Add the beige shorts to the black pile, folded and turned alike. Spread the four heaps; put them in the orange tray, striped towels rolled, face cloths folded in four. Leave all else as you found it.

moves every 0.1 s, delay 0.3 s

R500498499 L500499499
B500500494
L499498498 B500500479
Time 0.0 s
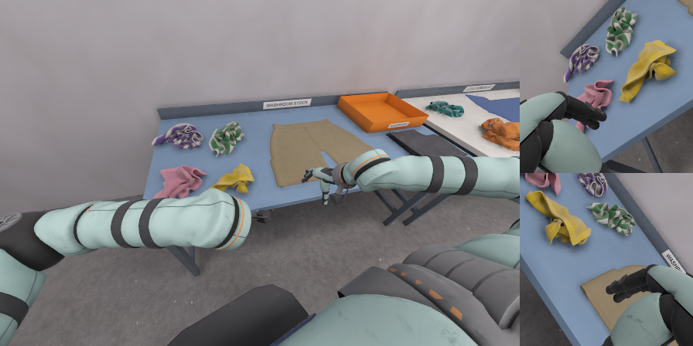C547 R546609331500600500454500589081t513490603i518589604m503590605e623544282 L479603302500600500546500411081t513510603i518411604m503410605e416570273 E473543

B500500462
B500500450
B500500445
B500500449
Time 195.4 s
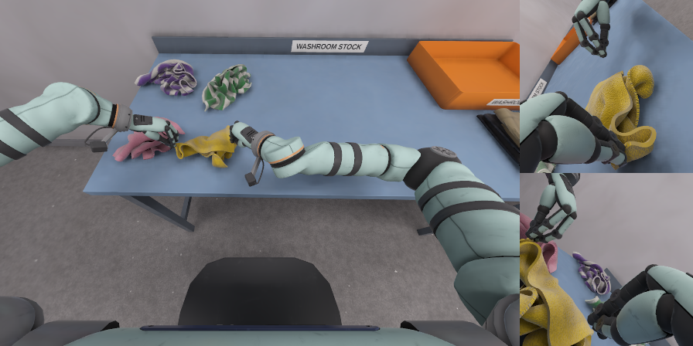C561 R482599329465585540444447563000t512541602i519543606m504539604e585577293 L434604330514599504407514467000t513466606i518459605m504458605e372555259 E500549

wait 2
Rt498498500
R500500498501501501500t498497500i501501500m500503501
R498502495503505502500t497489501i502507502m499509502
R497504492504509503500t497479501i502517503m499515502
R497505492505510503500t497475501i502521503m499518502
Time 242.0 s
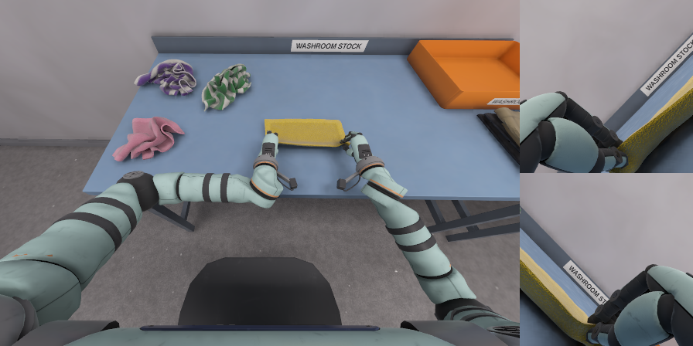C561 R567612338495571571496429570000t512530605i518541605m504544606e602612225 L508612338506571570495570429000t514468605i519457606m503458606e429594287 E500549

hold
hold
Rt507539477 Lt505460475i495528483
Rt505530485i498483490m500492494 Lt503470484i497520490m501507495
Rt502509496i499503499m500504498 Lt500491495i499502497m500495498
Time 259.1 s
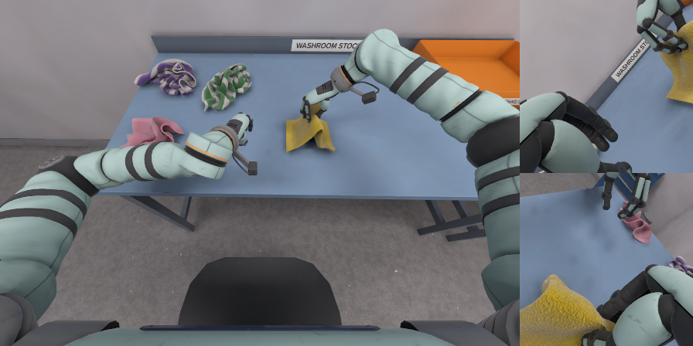C561 R537598350500600500400500501005t513523604i518540605m503541606e599557291 L490594330512591540476542412023t513479604i518443605m503444605e406579287 E500549

R500488499
R500486499
R500487499
R500487499
R500486499
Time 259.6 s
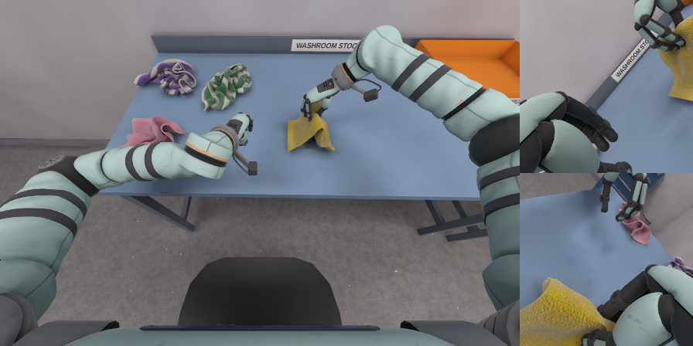C561 R537596350500600500400500501005t513523604i518540605m503541606e599556291 L490594330512591540476542412023t513479604i518443605m503444605e406579287 E500549

R500486499
R500487499
R500486499
R500486499
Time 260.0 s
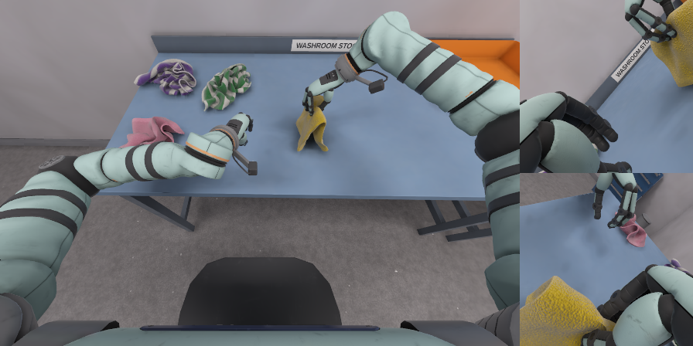C561 R538591350500600500400500501005t513523604i518540605m503541606e599553291 L490594330512591540476542412023t513479604i518443605m503444605e406579287 E500549

R500487499
R500487499
R500491499
hold
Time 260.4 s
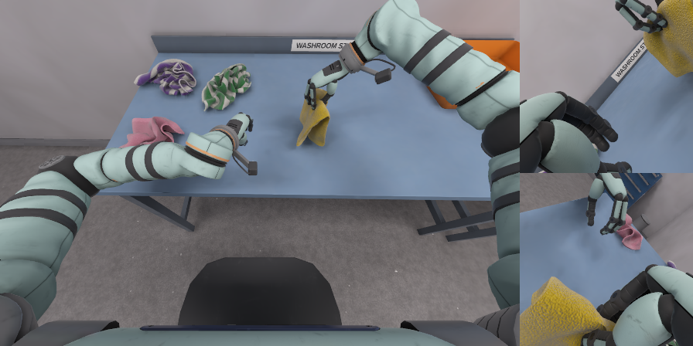C561 R538585350500600500400500501005t513523604i518540605m503541606e599550292 L490594330512591540476542412023t513479604i518443605m503444605e406579287 E500549

hold
hold
hold
hold
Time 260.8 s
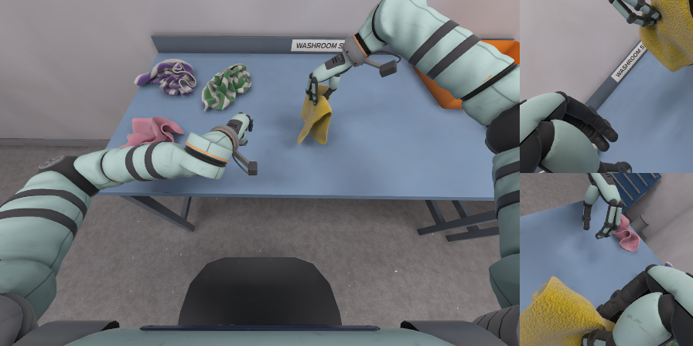C561 R538582351500600500400500501005t513523604i518540605m503541606e599548292 L490594330512591540476542412023t513479604i518443605m503444605e406579287 E500549

hold
hold
hold
hold
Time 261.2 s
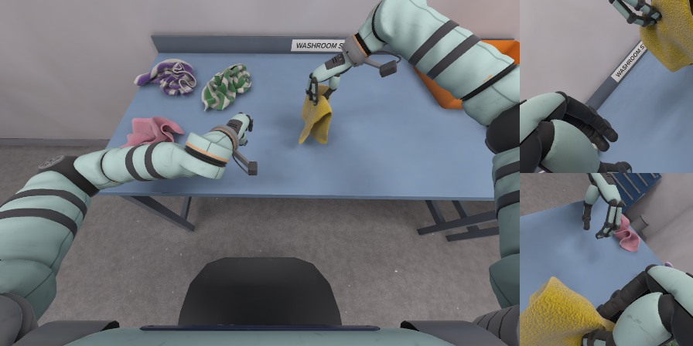C561 R538582351500600500400500501005t513523604i518540605m503541606e599548292 L490594330512591540476542412023t513479604i518443605m503444605e406579287 E500549

hold
hold
hold
hold
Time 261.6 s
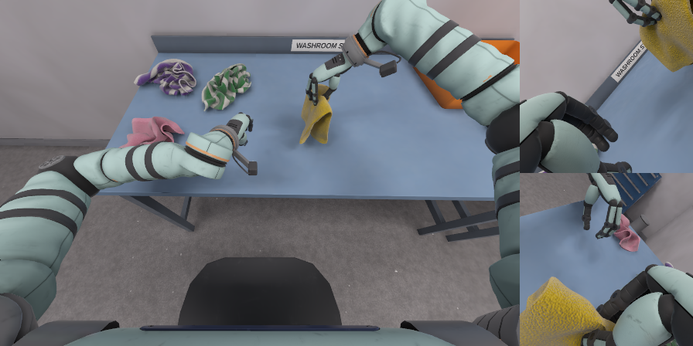C561 R538582351500600500400500501005t513523604i518540605m503541606e599548292 L490594330512591540476542412023t513479604i518443605m503444605e406579287 E500549

hold
hold
hold
hold
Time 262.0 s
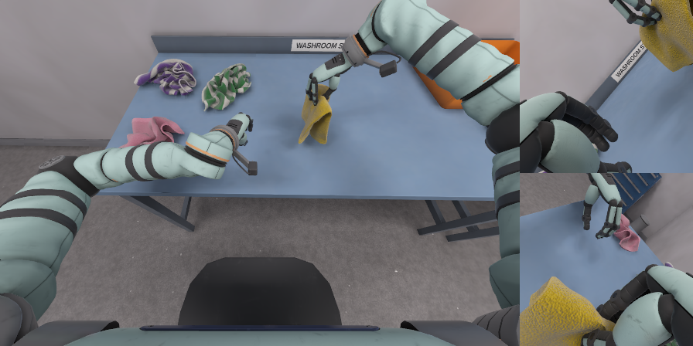C561 R538582351500600500400500501005t513523604i518540605m503541606e599548292 L490594330512591540476542412023t513479604i518443605m503444605e406579287 E500549

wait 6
R501493500501505502500
R503489502501510503500
R505487502501511504500
R505487501501511504500
R505487502501511504500
R504487502501511504500
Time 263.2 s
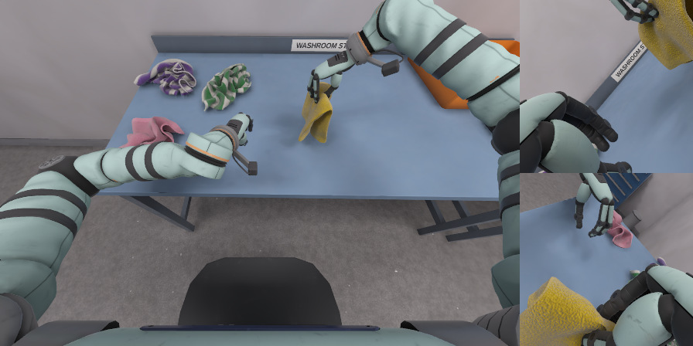C561 R539580351497600501400497508005t513524604i518540605m503541606e601548290 L490594330512591540476542412023t513479604i518443605m503444605e406579287 E500549

R504487502501511504500t506541478e507493494
R505487502501511503500
R504487501501511504500
R504488501501512504500
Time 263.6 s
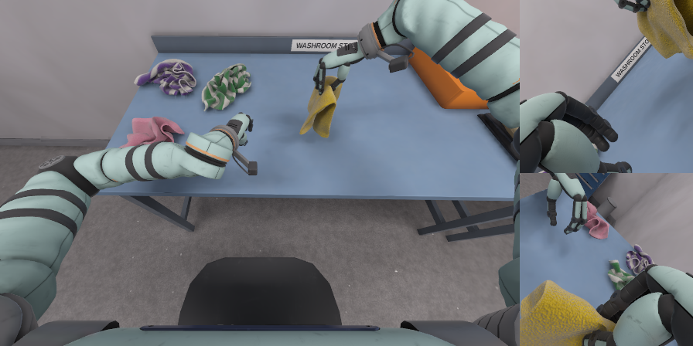C561 R541575353492600503404491525005t512524604i518540605m503542606e605546287 L490594330512591540476542412023t513479604i518443605m503444605e405579287 E500549

R504488502501511504500
R504488502501511504500
R505491502502512502500
R505494502502512501500
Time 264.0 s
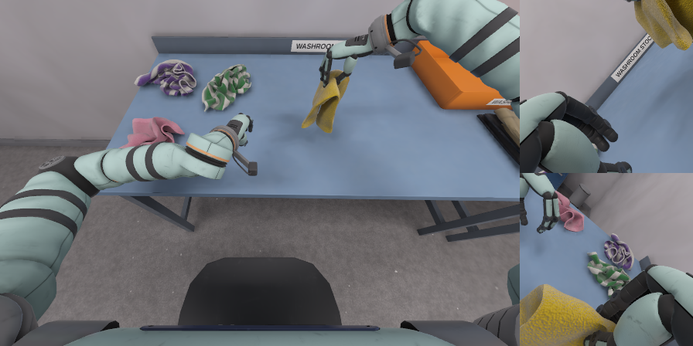C561 R543571354487599507410485541005t511524604i518540605m503542606e609544284 L490595330512591540476542412023t513479604i518443605m503444605e405579287 E500549

R506495502502512501500m502483490
R505496502503512501500
R505496502503512501500
R505496502502512501500
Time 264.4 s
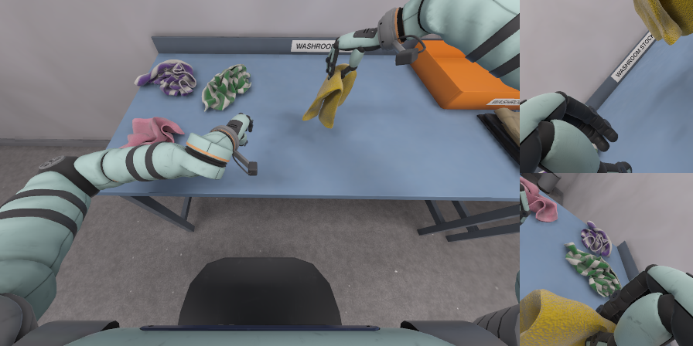C561 R545567356485598511420481556005t509524604i518539605m503543607e612541281 L490595330512591540476542412023t513479604i518443605m503444605e405579287 E500549

R505496503502512501500
R505496503502512501500t510541479
R506496502502512501500
R506496502502512501500
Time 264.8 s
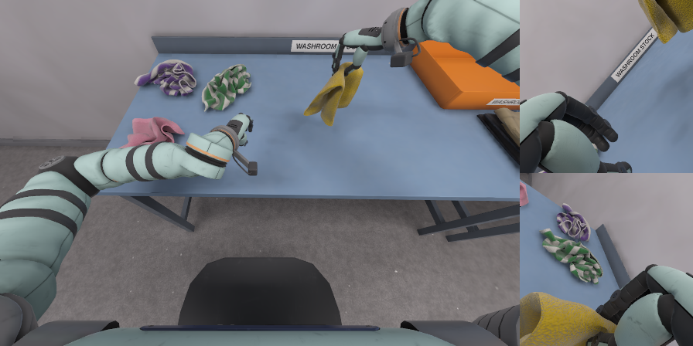C561 R548566358486597518432478569005t508524604i518539604m503543607e615539278 L490595330512591540476542412023t513479604i518443605m503444605e405579287 E500549

R505496502503512501500
R505496503503512501500i496476484
R505496503502512501500
R505496502502513501500
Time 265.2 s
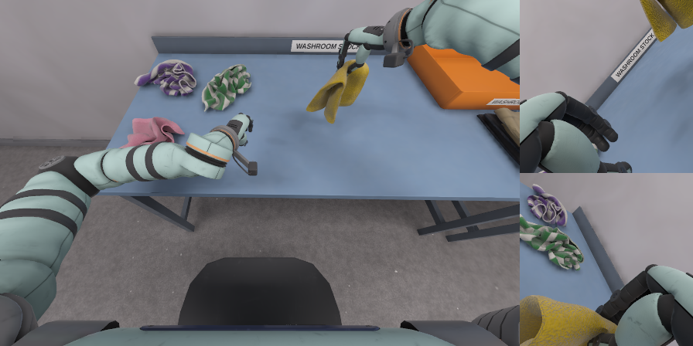C561 R550565360488597523446474580004t507524604i518538604m503543607e616537276 L490595330512591540476542412023t513479604i518443605m503444605e405579287 E500549

R505496502502513501500m502482489
R505496502502512501500t512542478
R504496502502512500500m502481489
R504496503502512501500
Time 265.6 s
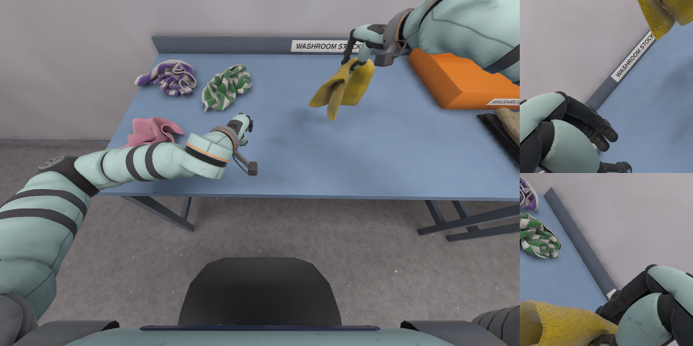C561 R553564362491595528463470588004t505524604i518537604m503543607e617536275 L490595330512591540476542412023t513479604i518443605m503444605e405579287 E500549

R505496503503512501500
R505496502503512500500
R505496502502512501500
R505496503502512501500
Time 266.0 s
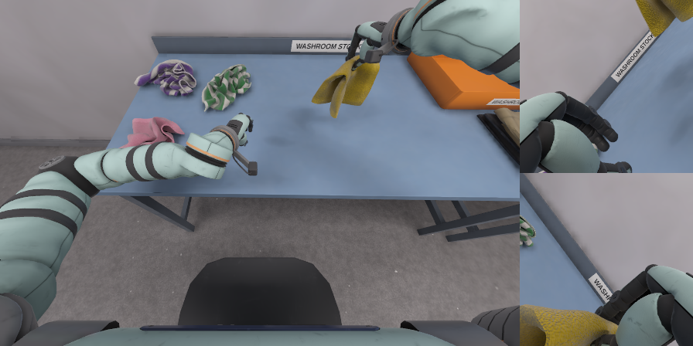C561 R556563363495595532480467592003t504525603i518537603m503543607e616536276 L490595330512591540476542412023t513479604i518443605m503444605e405579287 E500549

R505496503502512501500e493496507
R505496502502512501500e493496507
Rt515541479e496501505
R500498499501502499500
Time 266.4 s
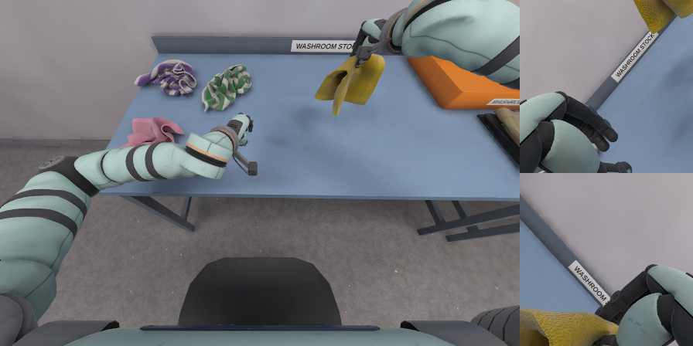C561 R558562365500593536498464593002t503525603i517536603m504543607e615536278 L490595330512591540476542412023t513479604i518443605m503444605e405579287 E500549

hold
hold
hold
B499498501
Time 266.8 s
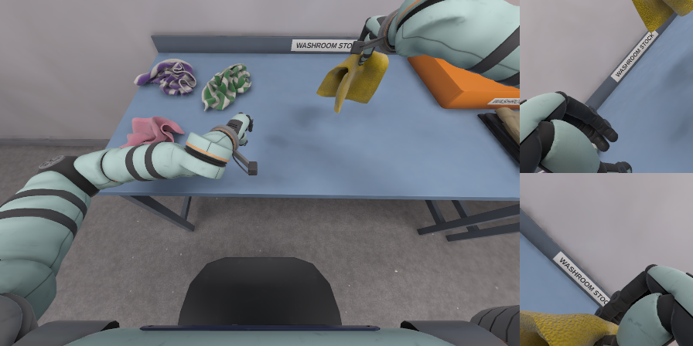C561 R560561366503592538509462592002t502525603i517536603m504543607e614535279 L490594330512591540476542412023t513479604i518443605m503444605e406579287 E500549

B498494503
B498489505
L502498498500500501500 B496484507
L502498499 B495479509
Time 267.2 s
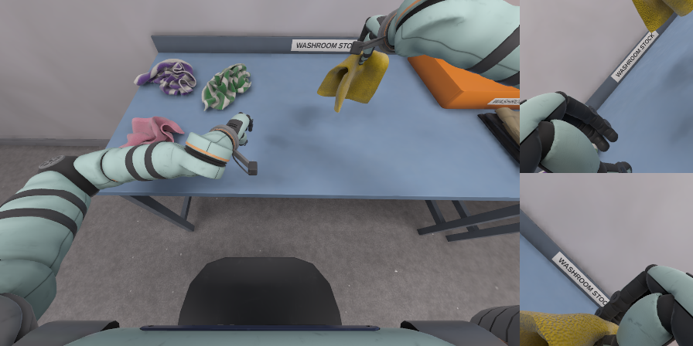C561 R560561366504592538509462592002t502525603i517536603m504543607e614535278 L490594330512591540476542412023t513479604i518443605m503444605e406579287 E500549

B494474512
B493469514
B491465515
B490461517
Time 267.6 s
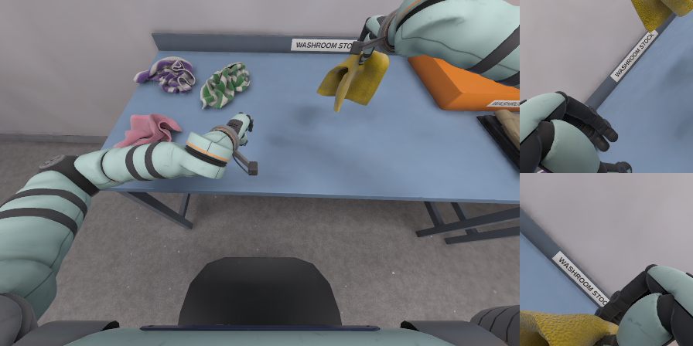C561 R560561366504592538509462592002t502525603i517536603m504543607e614535278 L490594330512591540476542412023t513479604i518443605m503444605e406578287 E500549

B490457519
B489453521
R501499500 B488449523
B488446524
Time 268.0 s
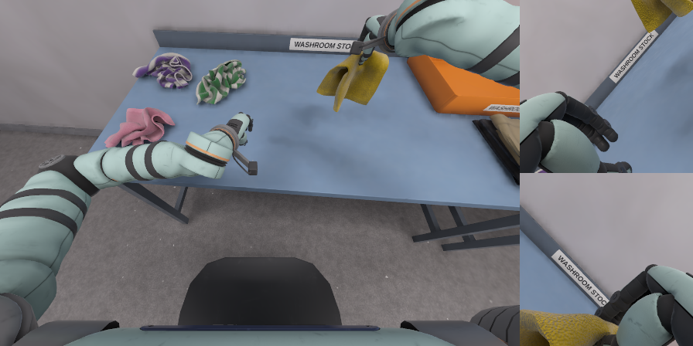C561 R560561366504592538509462592002t502525603i517536603m504543608e614535278 L490594330512591540476542412023t513479604i518443605m503444605e406578287 E500549

B487443525
B486440526
B486438527
B485435529
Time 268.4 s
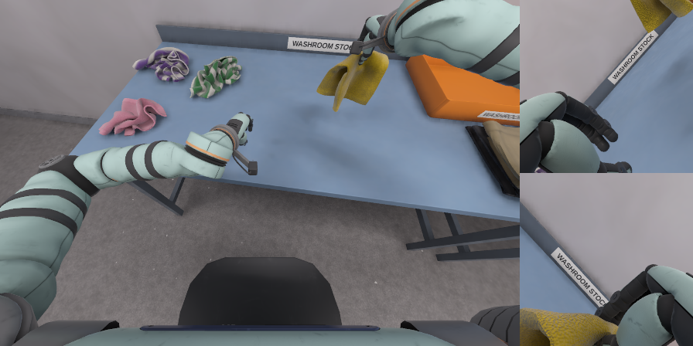C561 R560561366504592538509462592002t503525603i517536603m504543608e614535279 L490594330512591540476542412023t513479604i518443605m503444605e406578288 E500549

B485433530
B485432530
B484431530
B484429531
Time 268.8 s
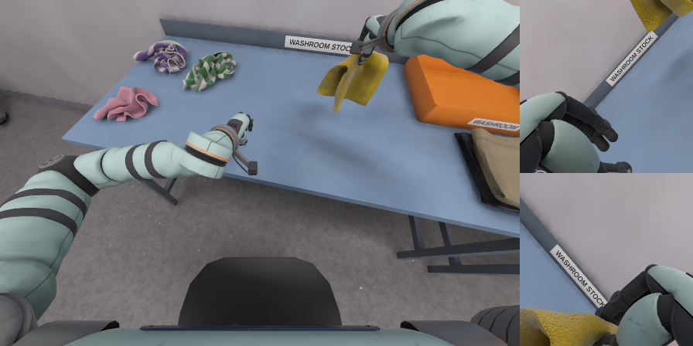C561 R560561366504592538509462592002t503525603i517536603m503544608e616535279 L490594330512591540476542412023t513479604i518443605m503444605e409578286 E500549

B484429532
B484429532
B484429531
B485430531
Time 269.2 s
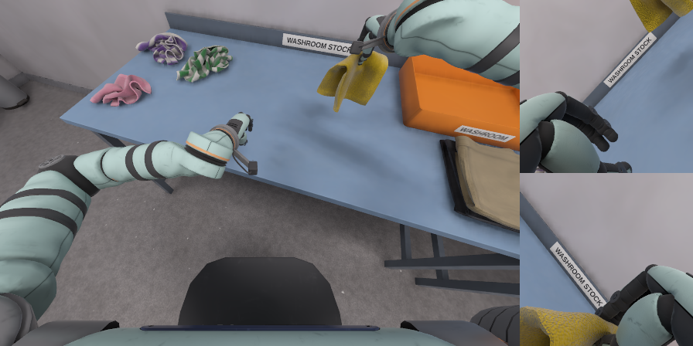C561 R560561366504592538509462592002t503525603i517536603m503544608e614535279 L490594330512591540476542412023t513479604i518443605m503444605e406578288 E500549

B485431531
Ri496478485 B485432530
B485433530
B485435529
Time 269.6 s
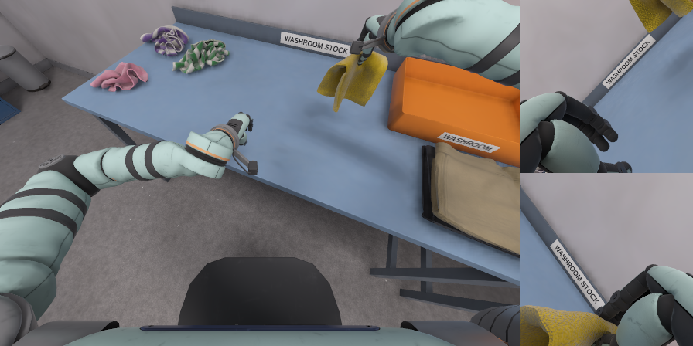C561 R560561366504592538509462592002t504525604i517536603m503544608e613535279 L490594330511591540476542412023t513479604i518443605m503444605e406578288 E500549

B485437528
B486439527
B487442525
B488446524
